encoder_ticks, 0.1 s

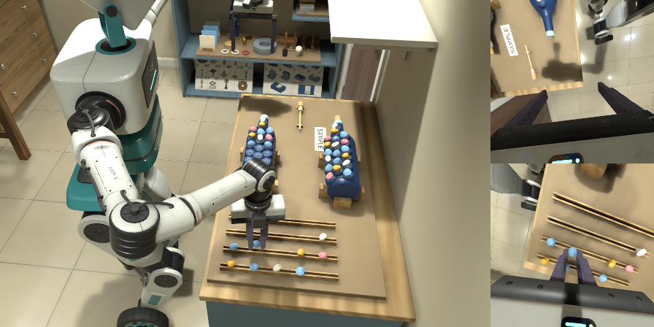R joints 92 66 -103 109 -93 79 -51, 424 -330 72, 0 0 -100, 100 7 0, 21. L joints 129 66 -116 99 106 -97 114, 431 383 253, 0 0 -100, -99 12 0, 128. Torso joints 341. Base. Camera 385 -976 988, 1 72 -69, 100 -1 0
3096,2801,878,3287,992,2949,1467,21,3515,2801,725,3178,3257,939,3342,128,341,0,0,2048

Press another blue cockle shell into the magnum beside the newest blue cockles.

3141,2777,917,3302,1037,3018,1521,0,3515,2800,725,3177,3257,940,3341,128,341,0,0,2048
